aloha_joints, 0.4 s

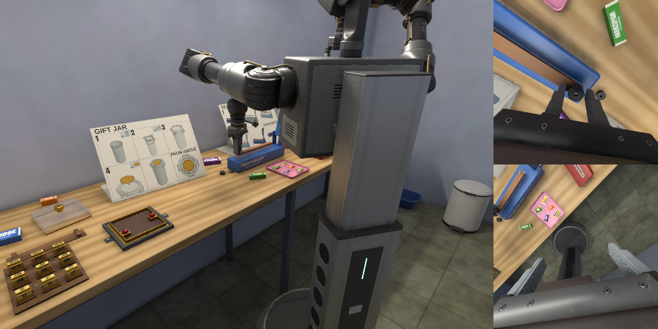R joints 142 26 -90 122 -83 52 -171, 353 -157 476, 0 0 -100, 0 -100 0, 110. L joints 100 29 -121 104 -63 3 35, 511 238 104, 0 0 -100, -79 61 0, 34. Torso joints 782. Base. Camera -726 508 563, 89 -23 -39, -24 -97 1
[1.752, 0.513, -2.110, 1.809, -1.099, 0.053, 0.604, 0.31, 2.482, 0.461, -1.574, 2.128, -1.442, 0.902, -2.984, 1.00, 0.782, 0.000, 0.000, 0.000]

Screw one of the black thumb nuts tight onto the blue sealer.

[1.698, 0.530, -2.013, 1.792, -1.187, 0.028, 1.528, 0.31, 2.481, 0.461, -1.574, 2.128, -1.441, 0.901, -2.983, 1.00, 0.783, 0.000, 0.000, 0.000]
